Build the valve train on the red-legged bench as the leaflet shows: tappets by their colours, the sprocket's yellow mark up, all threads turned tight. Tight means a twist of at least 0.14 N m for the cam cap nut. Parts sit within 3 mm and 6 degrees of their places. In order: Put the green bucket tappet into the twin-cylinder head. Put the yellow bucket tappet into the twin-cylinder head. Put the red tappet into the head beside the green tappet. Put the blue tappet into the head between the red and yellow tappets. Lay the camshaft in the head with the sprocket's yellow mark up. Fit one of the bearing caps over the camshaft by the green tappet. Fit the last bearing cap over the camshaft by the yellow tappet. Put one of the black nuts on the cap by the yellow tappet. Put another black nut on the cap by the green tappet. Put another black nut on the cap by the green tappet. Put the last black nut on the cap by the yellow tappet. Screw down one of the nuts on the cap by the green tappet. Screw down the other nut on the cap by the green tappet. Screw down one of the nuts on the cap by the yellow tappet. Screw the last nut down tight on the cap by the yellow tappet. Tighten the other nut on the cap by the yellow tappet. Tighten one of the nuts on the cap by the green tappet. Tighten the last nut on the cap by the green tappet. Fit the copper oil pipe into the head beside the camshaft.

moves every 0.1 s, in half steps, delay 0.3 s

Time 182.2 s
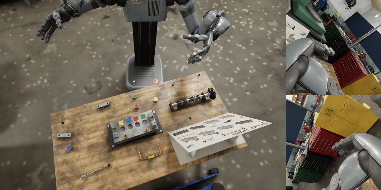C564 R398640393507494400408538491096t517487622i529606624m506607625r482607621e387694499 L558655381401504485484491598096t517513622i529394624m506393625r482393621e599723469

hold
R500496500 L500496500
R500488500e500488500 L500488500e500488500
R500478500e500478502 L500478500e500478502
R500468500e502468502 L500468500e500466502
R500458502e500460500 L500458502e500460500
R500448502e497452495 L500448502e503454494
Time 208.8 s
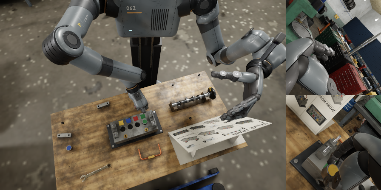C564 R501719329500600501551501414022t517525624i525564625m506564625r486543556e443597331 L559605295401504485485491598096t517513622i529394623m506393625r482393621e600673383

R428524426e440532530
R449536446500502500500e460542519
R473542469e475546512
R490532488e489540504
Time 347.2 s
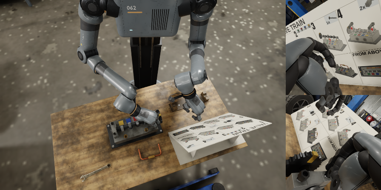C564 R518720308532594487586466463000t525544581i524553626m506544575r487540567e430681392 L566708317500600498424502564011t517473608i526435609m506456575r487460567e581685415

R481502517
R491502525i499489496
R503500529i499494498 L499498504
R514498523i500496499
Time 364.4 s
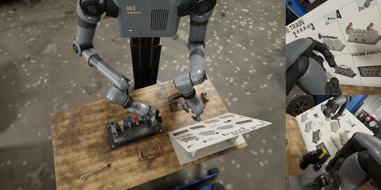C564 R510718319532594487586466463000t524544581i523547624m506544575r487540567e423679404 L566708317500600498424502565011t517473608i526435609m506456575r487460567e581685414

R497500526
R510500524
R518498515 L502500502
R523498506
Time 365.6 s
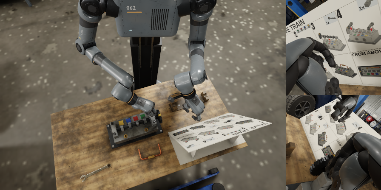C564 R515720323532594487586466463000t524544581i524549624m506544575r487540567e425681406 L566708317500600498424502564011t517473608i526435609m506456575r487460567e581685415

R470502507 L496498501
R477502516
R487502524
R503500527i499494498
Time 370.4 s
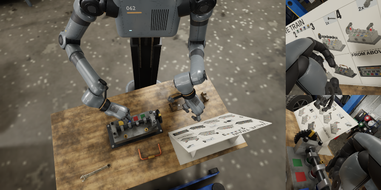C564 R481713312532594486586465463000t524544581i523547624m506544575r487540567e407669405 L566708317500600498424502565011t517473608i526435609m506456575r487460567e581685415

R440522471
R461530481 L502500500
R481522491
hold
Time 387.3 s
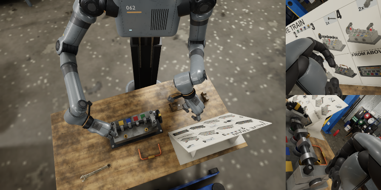C564 R464720295531594487586466463000t524544581i523542622m506544575r487540567e408668391 L565708317500600498424502565011t517473608i526435609m506456575r487460567e581684415

R492498474
R481500480i500502501
R473502491
R471500501i500499500
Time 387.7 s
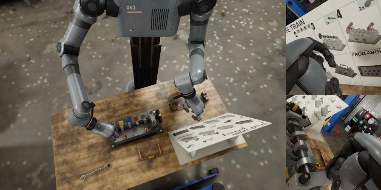C564 R467720291531594487586466463000t524544581i524549624m506544575r487540567e410668388 L566708317500600498424502564011t517473608i526435609m506456575r487460567e581684415

R474500509i500498500 L498500502
R483500517
R492502523i499493498
R495496526i499489497
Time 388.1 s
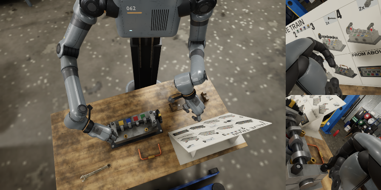C564 R463720289532594486586466463000t524544581i524556626m506544575r487540567e409667388 L566708317500600498424502564011t517473608i526435609m506456575r487460567e581684415

R495486528i499486496
R498484512i499483495
R501494484i498482495
R502500464i499486495 L500498502
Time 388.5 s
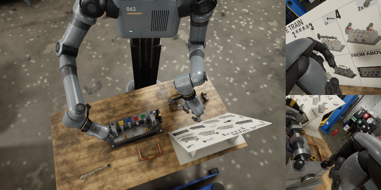C564 R462719290531594485586466462000t524544581i525562628m506544575r487540567e407667390 L566709316500600498424501564011t517473608i526435609m506456575r487460567e581684415

R505504470
Ri500501500
Ri500503501 L502500500
R501496504i500504502 L503498507
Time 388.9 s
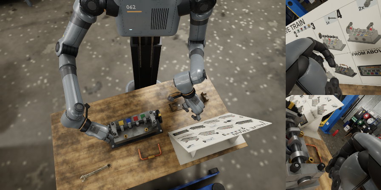C564 R461717289531594486586466463000t524544581i523545623m506544575r487540567e409667387 L565708317500600497424502565011t517473608i526435609m506456575r487460567e581684415

hold
R500500502 L500500500
R501510504
R503516509 L498500498
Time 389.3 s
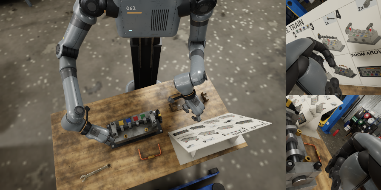C564 R462718287531594487586466463000t524544581i523546623m506544575r487540567e409667385 L566708317500600498424502565011t517473608i526435609m506456575r487460567e581684415

R499512518
R491502525
R493500525
R504502525
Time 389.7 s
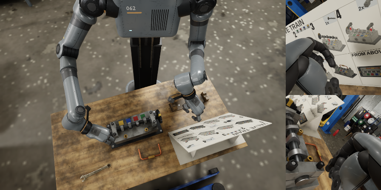C564 R463720288531594487586466463000t524544581i524548624m506544575r487540567e409668387 L566709316500600498424502565011t517473608i526435609m506456575r487460567e581684415

R516500523
R522498524
R515488517
R506482509
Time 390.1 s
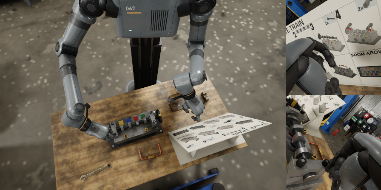C564 R461720292531594486586466463000t524544581i523546623m506544575r487540567e408667391 L565709316500600498424502565011t517473608i526435609m506456575r487460567e581684415

R500488502i500502501
hold
Ri500499500
hold
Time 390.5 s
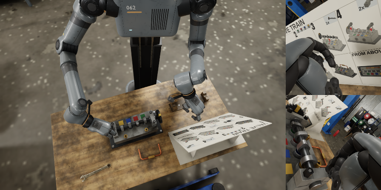C564 R463718295531594486586466463000t524544581i524548624m506544575r487540567e407667393 L566708317500600498424502565011t517473608i526435609m506456575r487460567e581684415

R500496502
R500480500
R500462500i500499500
R500454500
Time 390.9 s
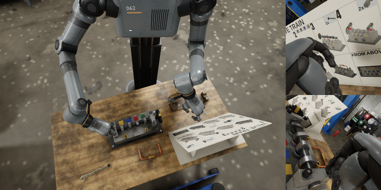C564 R463718295531594487586466463000t524544581i524548624m506544575r487540567e407667393 L566708317500600498424502564011t517473608i526435609m506456575r487460567e581684415

R500454502
R500454500i500499500
R500456500
R500472500
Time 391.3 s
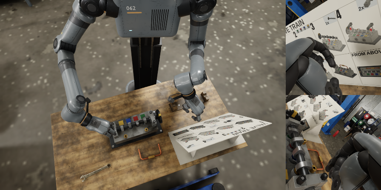C564 R463710295531594487586466463000t524544581i524548624m506544575r487540567e404665393 L566708317500600498424502565011t517473608i526435609m506456575r487460567e581684415

hold
hold
hold
Rt499500502i500503501
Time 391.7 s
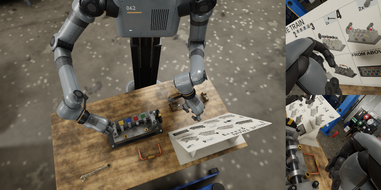C564 R463703295531594487586466463000t524544581i523547624m506544575r487540567e403663393 L566708317500600498424502565011t517473608i526435609m506456575r487460567e581684415

Rt499498516i502517504
Rt496481537i503537504
Rt494453540i504545501
Rt495449526i504542496
Rt497460506
Rt499481497
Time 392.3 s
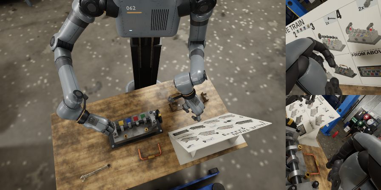C564 R463703295531594487586466463004t521537607i526572628m506544575r487540567e403663393 L566708317500600498424502565011t517473608i526435609m506456575r487460567e581684415

hold
hold
R505506495510516514500t500507501i500498500
R508514489519532530500t500514501i499493501
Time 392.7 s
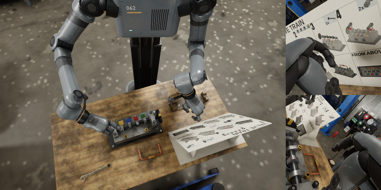C564 R463703295531594487586466463068t517489622i529605624m506544575r487540567e403663393 L566708317500600498424502565011t517473608i526435609m506456575r487460567e581684415

R512534488522540536500t500516498i499488501
R513554486520540534500t500514493i499486498
R510564490514530523500t500514486i499487494
R505558495508516514500t500512487i499488487
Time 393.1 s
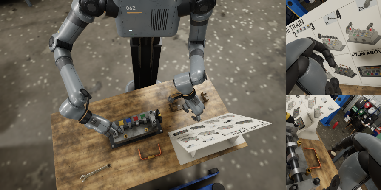C564 R463705294516598492583482448057t517498623i528600625m506544575r487540567e402662390 L565708317500600498424502565011t517473608i526435609m506456575r487460567e581684415

R502536500t500510491i499489486
R500512500t500510496i499490490
Rt500506499i499489496
Rt500505500
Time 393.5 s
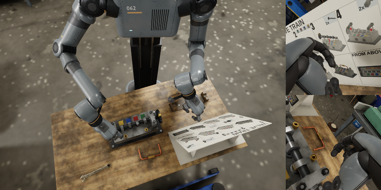C564 R465718292500600501574500432030t517515610i527581616m506544575r487540567e407666387 L566708317500600498424502565011t517473608i526435609m506456575r487460567e581684415

Rt500502500
Rt500501500i500496500
R500500502500496500500
R502506500500472500500t500502500
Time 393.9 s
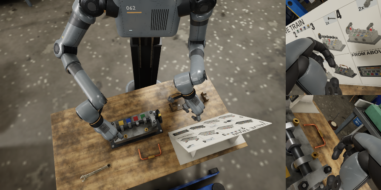C564 R464719292500600500574500432017t517523608i526569609m506544575r487540567e407666387 L566708317500600498424502565011t517473608i526435609m506456575r487460567e581684415

R502512498500442500500t500500499i500499500
R503514496500426500500t501506498i500493497m500500498r500500498
R503514494500424500500t500501500i500499500m500500499r500500499
R505516497500440500500t500505499i499496498m500500498r500500499
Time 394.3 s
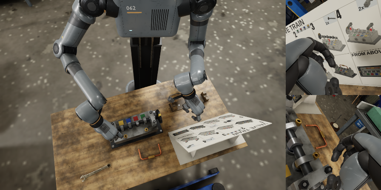C564 R465719293500600500579500439014t517524608i526567609m506544575r487540567e406665386 L566708317500600498424502565011t517473608i526435609m506456575r487460567e581684415

R504514499500460500500t499499501i500500502m500500501r500500501
R502510502500480500500t500503501i500496501
Rt500503501
Ri500495500
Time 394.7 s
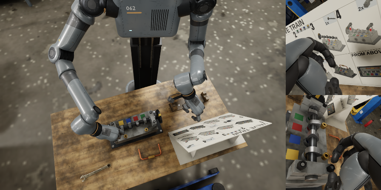C564 R466723292500600500599500488008t518528607i525563607m506544574r487540566e409659372 L566709316500600498424502565011t517473608i526435609m506456575r487460567e581684415

R500500500500500500500t500503500i500495500 L500500500
Rt500503500i500500499
Rt500503500i500501500
Rt500502498i500496498
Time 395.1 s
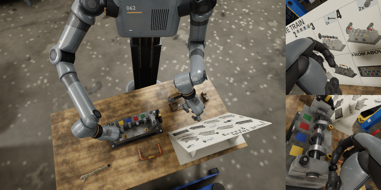C564 R466723292500600500600500493004t517531608i525560609m506544575r487540567e409659371 L566708317500600498424502565011t517473608i526435609m506456575r487460567e581684415

Rt501509495i499487494m500500498r500500498
Rt503517490i499480488m500500497r500500497
Rt503519489i498479486
Rt503520489m500500497r500500497
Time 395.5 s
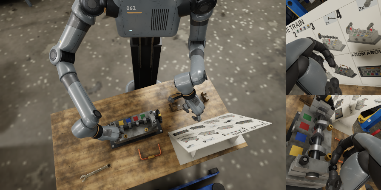C564 R466723292500600500600500493001t517533607i525559609m506544575r487540567e409659371 L566708317500600498424502565011t517473608i526435609m506456575r487460567e581684415

Ri498479486m500500497r500500497
Rm500500497
R498500498500502500500t504520488i498479485m500500497r500500497
R496500497500514500500
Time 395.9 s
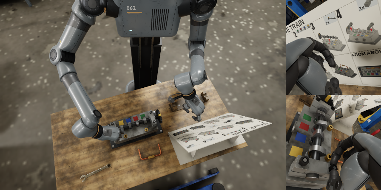C564 R466723292500600500600500493000t517534607i525557609m506544572r487540564e409659371 L566708317500600498424502565011t517473608i526435609m506456575r487460567e581684415

R496500497500526502500m500500497r500500497
R496500497500534502500
R494500497500536500500t506520488m500500497r500501498
R494500497500538500500
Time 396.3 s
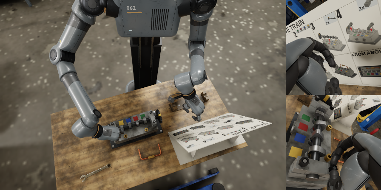C564 R466723292501600500599499489000t516534607i525557609m506544568r487540560e409660372 L566708317500600498424502565011t517473608i526435609m506456575r487460567e581684415

R494500497500538500500
R494502497500538500500m500501498r500501499
R494502497500538502500
R494500497500538502500
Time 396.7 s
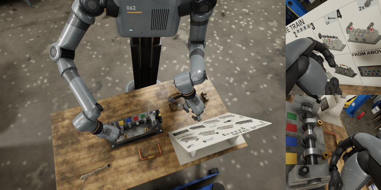C564 R466723292501600500594499465000t514534607i525557609m506544565r487541558e407661378 L566708317500600498424502565011t517473608i526435609m506456575r487460567e581684415

R494500497500538500500
R492502497500538500500
R492500497500538500500
R492500497500538500500t511520488r500501500
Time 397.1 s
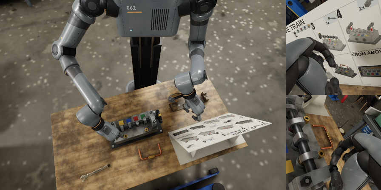C564 R466724292500600500579500438000t512534607i525557609m506545563r487542557e407665386 L566708317500600498424502565011t517473608i526435609m506456575r487460567e581684415

R492500497500538502500
R490500498500538502500
R490500498500536500500
R488500498500526500500
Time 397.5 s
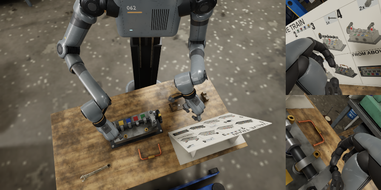C564 R466724293501600500560500420000t511535607i525556610m506545563r486543557e411670391 L566708317500600498424502564011t517473608i526435609m506456575r487460567e581684415

hold
Rt514520487i498479483
hold
Rt511517491i499483488
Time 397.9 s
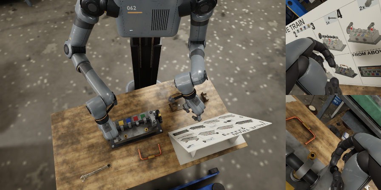C564 R466724293501600500543500410000t510535607i525556610m506545563r486543557e415674394 L566709317500600498424502564011t517473608i526435609m506456575r487460567e581684415

Rt505507497i499493496 L496500499
Rt500499500i500501500
Rt500498500
R490502498t500497500i500502500
Rt499497500i500501499
Rt500495500i500504499m500500501r500500501 L500498502
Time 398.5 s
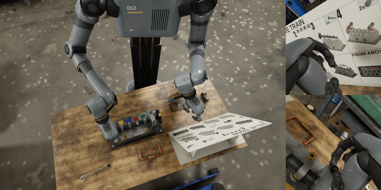C564 R465724293500600500542500409000t510535607i525557610m506545563r486543557e415674395 L566709317500600498424502564011t517473608i526435609m506456575r487460567e581684415

R500500502t504493500i501508498m500499505r500499505
Rt506494500i501508498m500499508
Rt506497500i500504499m500499508r500499505 L500500500
R502500498t504499501i500500501m500500506r500499505 L502500500
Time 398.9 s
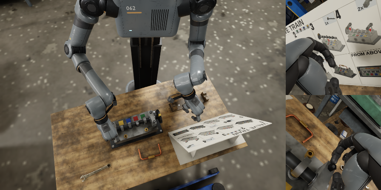C564 R464724292500600500542500409005t509532607i525561610m506545563r486543557e415674395 L565708316500600498424502565011t517473608i526435609m506456575r487460567e581684414

Ri500498501m500500504r500499504
Rm500500503r500499503
R500498502r500499502 L498500500
L498500500
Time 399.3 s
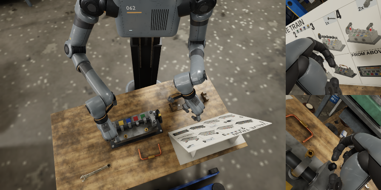C564 R464724292500600500541500409012t516526607i526567609m506544573r487541564e415674395 L566708317500600498424502565011t517473608i526435609m506456575r487460567e581684415

R498498502
R497480504
R496458509500496500500
R487458538500482500500
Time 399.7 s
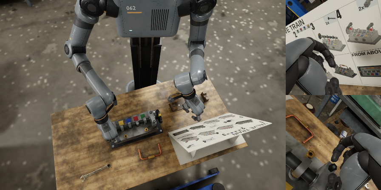C564 R464724293500600500542500409012t517526608i526566609m506543575r487540567e415674395 L566708317500600498424502565011t517473608i526435609m506456575r487460567e581684415

R477474569500468500500
R477502569500470500500
R483524548500480500500e477484536
R494524523
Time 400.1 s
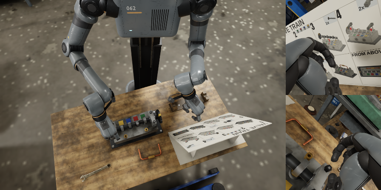C564 R463717298500600500550500413012t517526608i526566609m506544575r487540567e407669400 L566709316500600498424502564011t517473608i526435609m506456575r487460567e581684415

R499510506
hold
hold
R500502500500470500500
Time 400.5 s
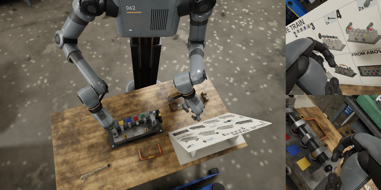C564 R460720307500600499560500420012t517526608i526566609m506544575r487540567e404667405 L565708317500600498424502565011t517473608i526435609m506456575r487460567e581685415

R502504500500440500500
R502504498500428500500e467452435
R503506496500426500500
R505504497500426500500
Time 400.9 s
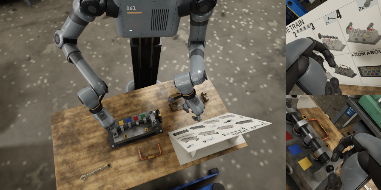C564 R460720307500600500566500425012t517526608i526566609m506544575r487540567e402665403 L566708317500600498424502565011t517473608i526435609m506456575r487460567e581685415

R504502499500426500500
R502502498500428500500
R504504499502426500500
R505504497502426500500
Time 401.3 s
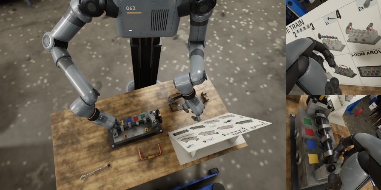C564 R461721306500600499597500476012t517526608i526566609m506544575r487540567e398656386 L566708317500600498424502565011t517473608i526435609m506456575r487460567e581684415

R505504497500430500500
R502508498500448500500
R502510500500468502500t501503500i500497500
R500508500500486502500t501505500i500495500
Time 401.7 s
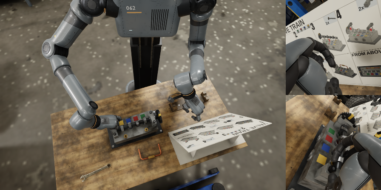C564 R461722306500600500596500529012t517526608i526566609m506544575r487540567e404655372 L566708317500600498424502565011t517473608i526435609m506456575r487460567e581684415

Ri499495500
R500500500i499495500
Rt500502500i500495500
Ri500495500
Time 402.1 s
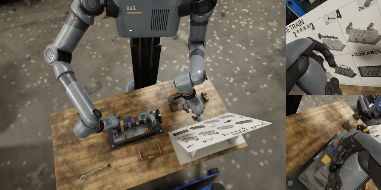C564 R462724306500600500588500548009t517528608i525564609m506544575r487540567e407655368 L566708317500600498424502565011t517473608i526435609m506456575r487460567e581684415

Rt500502500i500500499
Rt500503500i500501500
Rt500499499i500499499
Rt501507496i499490495m500500499r500500499
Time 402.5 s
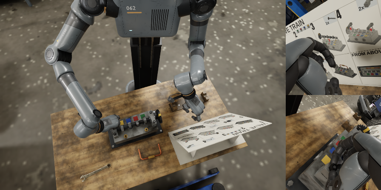C564 R462723306500600500588500548003t518532608i525559609m506544575r487540567e407655368 L566708317500600498424502565011t517473608i526435609m506456575r487460567e581684415

Rt502514492i499483490m500500497r500500497
Rt503521489i498479486
Rm500500497r500500497
Ri498479486m500500497r500500497
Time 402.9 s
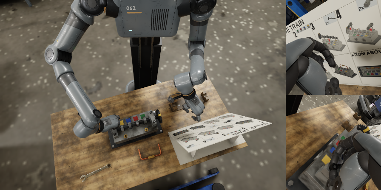C564 R462724306500600500588500548001t518533607i525559609m506544575r487540567e407655368 L566708317500600498424502565011t517473608i526435609m506456575r487460567e581684415

Ri498479485m500500497r500500497
Rm500500497r500500497
R498500500500502500500m500500497r500500497
R498500500500516500500
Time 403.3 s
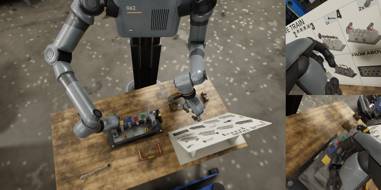C564 R462723306500600500588500548000t517534607i525558609m506544570r487540562e407655368 L566708317500600498424502565011t517473608i526435609m506456575r487460567e581684415

R496500497500530500500t504520488m500500497r500501498
R496500497500536500500
R496500499500538500500
R496500499500538500500m500501498r500501498
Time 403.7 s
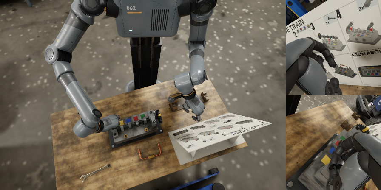C564 R462723306500600500591500541000t517534607i525558609m506544567r487540559e406656371 L566708317500600498424502565011t517473608i526435609m506456575r487460567e581684415

R496500499500538500500
R496500499500538500500
R496500499500538500500
R496500499500538500500
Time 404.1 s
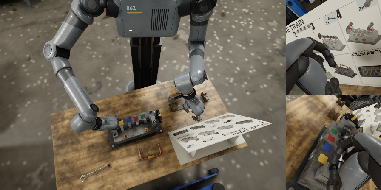C564 R462724306500600500599499515000t517534607i525558609m506544564r487542557e402656378 L566708317500600498424502565011t517473608i526435609m506456575r487460567e581684415

R496500499500538502500
R496500499500538502500
R496500499500538500500
R496500499500538500500
